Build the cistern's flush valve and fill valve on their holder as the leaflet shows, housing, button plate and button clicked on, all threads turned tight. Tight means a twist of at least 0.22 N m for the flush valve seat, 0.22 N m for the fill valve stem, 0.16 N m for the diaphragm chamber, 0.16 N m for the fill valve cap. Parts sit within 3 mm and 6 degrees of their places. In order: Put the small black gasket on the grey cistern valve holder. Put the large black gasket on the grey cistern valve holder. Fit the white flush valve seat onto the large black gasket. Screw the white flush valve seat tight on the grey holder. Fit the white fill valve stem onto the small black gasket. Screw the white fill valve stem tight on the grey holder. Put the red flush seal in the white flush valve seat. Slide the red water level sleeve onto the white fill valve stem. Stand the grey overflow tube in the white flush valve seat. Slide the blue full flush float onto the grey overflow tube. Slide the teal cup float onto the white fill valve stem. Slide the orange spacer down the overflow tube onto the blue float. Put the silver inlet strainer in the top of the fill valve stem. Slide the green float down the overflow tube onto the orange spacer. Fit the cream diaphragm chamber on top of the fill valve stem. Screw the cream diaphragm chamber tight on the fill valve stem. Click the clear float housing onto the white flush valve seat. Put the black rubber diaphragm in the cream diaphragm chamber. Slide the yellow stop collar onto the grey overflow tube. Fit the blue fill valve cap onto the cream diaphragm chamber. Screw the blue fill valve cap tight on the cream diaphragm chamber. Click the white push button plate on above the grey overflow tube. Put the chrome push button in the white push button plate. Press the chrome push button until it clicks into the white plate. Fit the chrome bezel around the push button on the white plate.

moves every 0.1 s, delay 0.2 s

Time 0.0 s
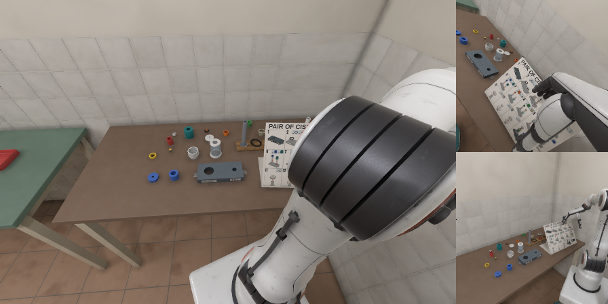C545 R593610367499600500460499592136t521485675i530648677m506649678r482650673l460647646e531531277

hold
R499499500i499500500m500498500
Ri497500500m500473498r500485502l500497502
Ri494500500m501437479r501441491l502469509
Ri493500499m502425446r502417458l509424494
Rm503448440r503433425l510416454
Rm502480460r502472437l506450436
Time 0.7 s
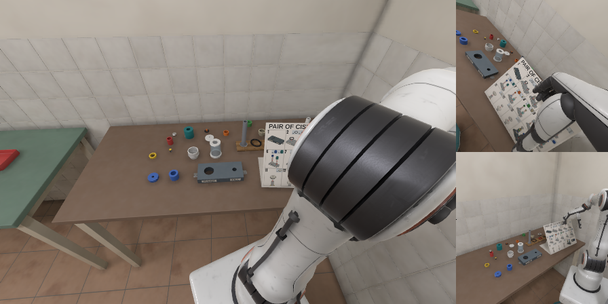C545 R593610367499600500460500592125t521485675i526648677m506613673r482623674l461636651e531531277

Rl501488453
Rm500499492r501500493l500502480
Rm500500494r500500497l501501494
Rl501500497 B502499495
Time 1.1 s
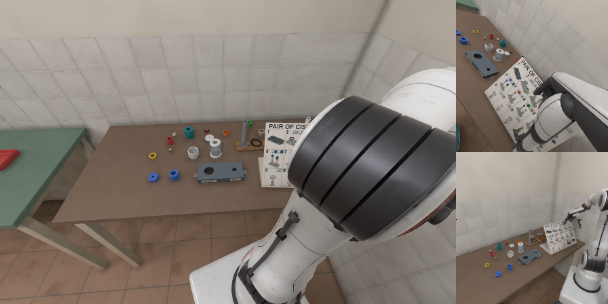C545 R593610367499600500460499592097t521484675i522643678m509562612r485557596l469554592e531531277

Rl501500498 B506496482
R500500500 B511491465
B516487450
B520484439
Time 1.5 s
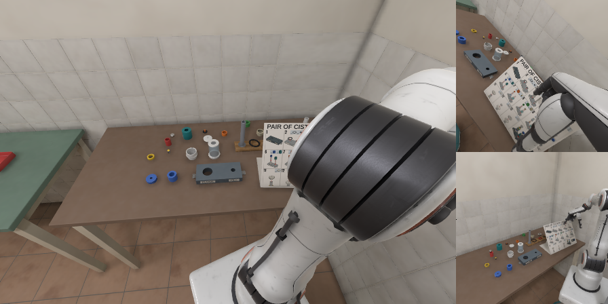C545 R593610367500600500460499592097t521484675i522643678m509562606r486557594l470555585e531531277

B521483436
B521483436
B518485442
B515488453
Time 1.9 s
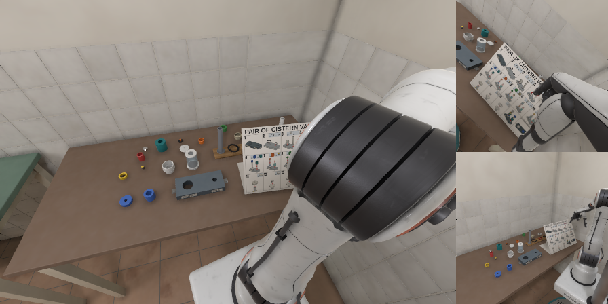C545 R594610366500600500460499592097t521484675i522643678m509562606r486557593l470555585e531531277

B510493469
B504497487
hold
hold
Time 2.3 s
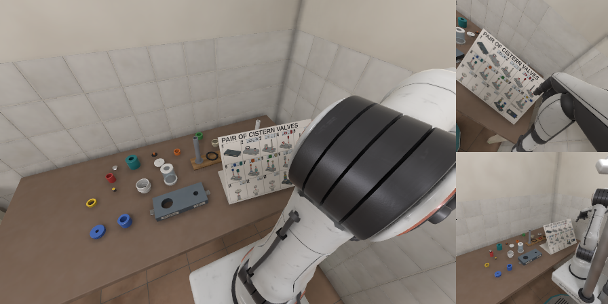C545 R593610366499600500460499592097t521484675i522643678m509562606r486557593l470555585e531531277

hold
hold
R499485500
R498469501t500503501i500499500
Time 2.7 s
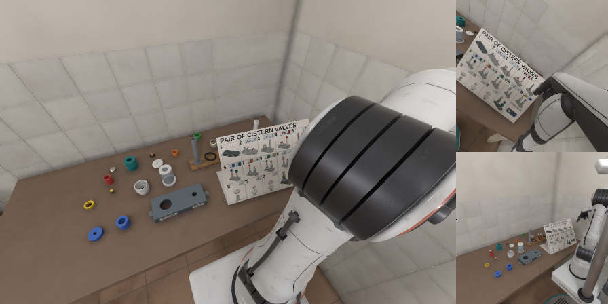C545 R593610366499600500460499592097t521484675i522643678m509562606r486557593l470555585e531531277

R493455503t500508501i500493500
R487449507t500511501i500492499
R476449514500501500500t500512500i500492499
R466457520500502500500t500512500i500491499
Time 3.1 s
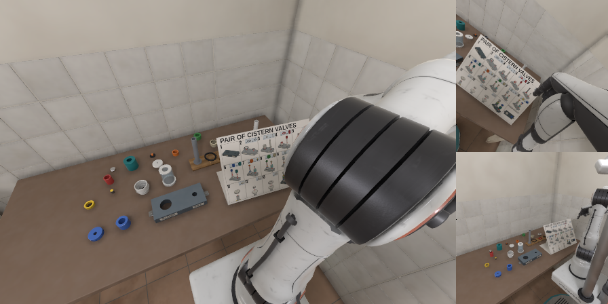C545 R592599367500600501460499592091t522488676i522639679m509562606r486557593l470555585e529531276

R457467525500503500500t500513500i500488500
R453478528500503501500t500513500i500487500
R449488530500505501500t500512500i500487500
R450497531501506500500t500511500i500488500
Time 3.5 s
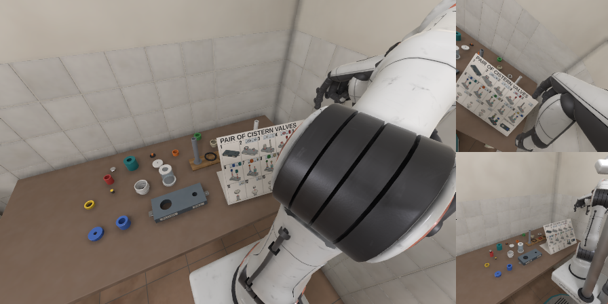C545 R579580375500600500463500593067t522505677i522625678m509562606r486557593l470555585e525531273

R449505532502508500500t500510500i500488500
R450511532502509500500t500510500i500488500
R452518532502511501500t500510500i500496500
R456521531502512501500t500510500i500496500
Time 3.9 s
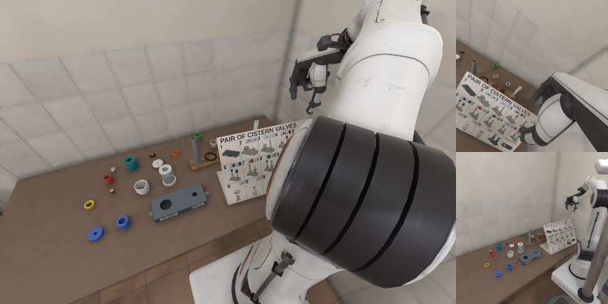C545 R558578388500600499471501596044t522520677i522608678m509562606r486557593l470555585e524531270

R462524528502512500500t500501500i500496500m500500499
R466526526503513500500t501510498i501484497m500500496r500501497l500501497
R470529524503513500500t500503500i499498500m500501500r500501500l500501500
R473530523502513500500t500510499i500493499m500500499r500500499l500500499
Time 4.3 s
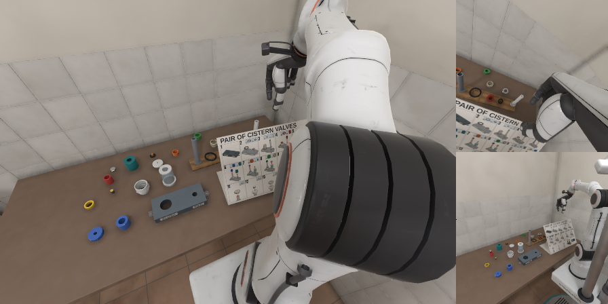C545 R539586401500600498489502599030t522530677i522601678m509562606r486557593l470555585e525531270

R477530521501514500500t499498501i499506501m500500502r500500502l501500501
R480531519501514500500
R482533518502515500500
R484534518502515500500
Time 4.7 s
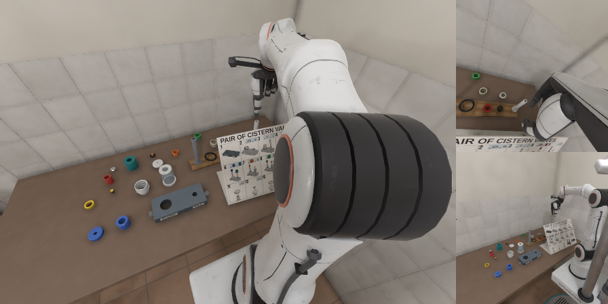C545 R527599411500600499509501600019t522537676i522594677m509562604r486557592l470556584e525531276

R487537517501516500500
R488540517500517500500
R490543516500518499500
R491547516500519499500
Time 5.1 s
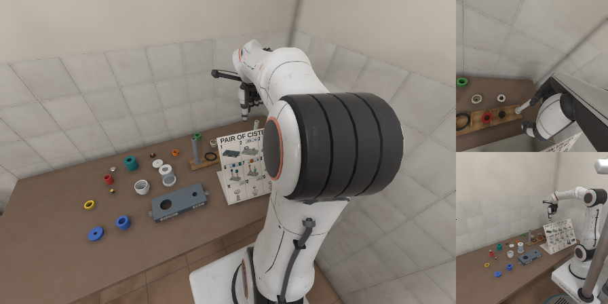C545 R520613419499600500532500595026t521533677i522599678m509562605r486557594l470556584e524532285

R493552516501521499500
R495557515501522500500
R497558512500521500500
R499558509500519499500
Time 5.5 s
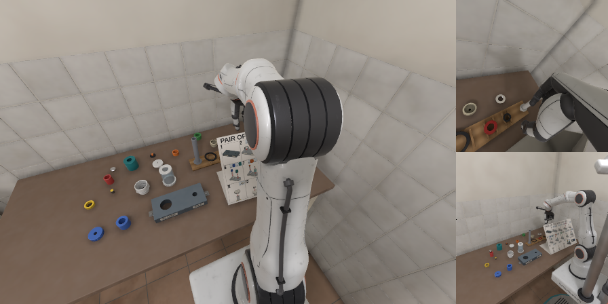C545 R516633427500600499558501581026t521533677i522599678m509562605r486557594l470556584e520536301

R500553506500515499500
R501547503500512500500
R501537500501508500500
R500527499
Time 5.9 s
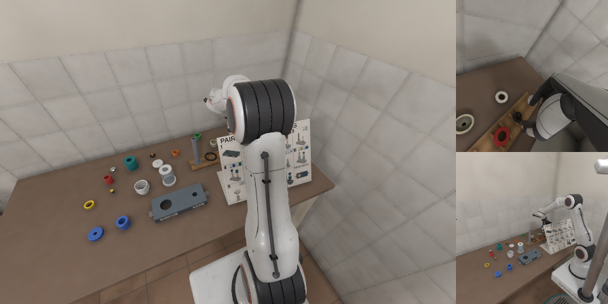C545 R515657431500600499579501562026t521533677i522599678m509562605r486557594l470556584e514545319

R500514498
R500504499500500500500
hold
hold
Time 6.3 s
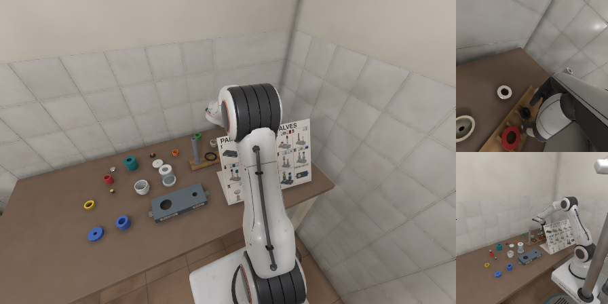C545 R515670432500600500583501556026t521533677i522599678m509562605r486557594l470556584e512550325

hold
hold
R501498499
R502498499
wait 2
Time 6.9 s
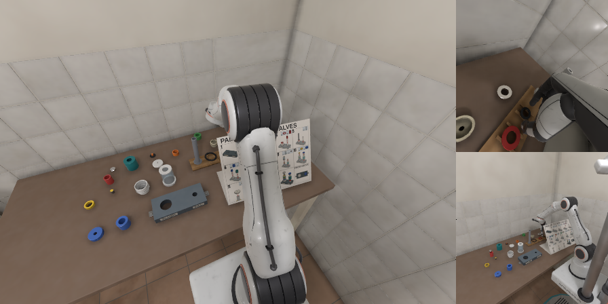C545 R515669432500600499583501556026t521533677i522599678m509562605r486557594l470556584e512550325

R500499499
hold
R501500499
R502502500501501500500
R502504501
R501505501
R501504500
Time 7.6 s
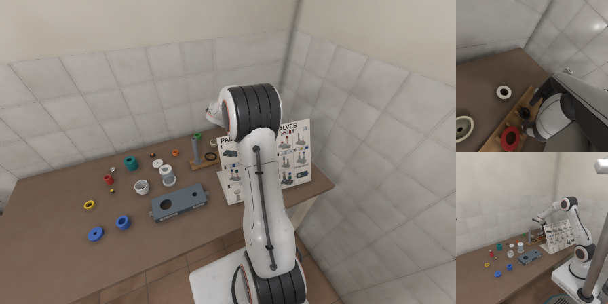C545 R515670432500600500583500555026t521533677i522599678m509562605r486557594l470556584e512550325

R500504499
R500504499
R500505499
R500505499
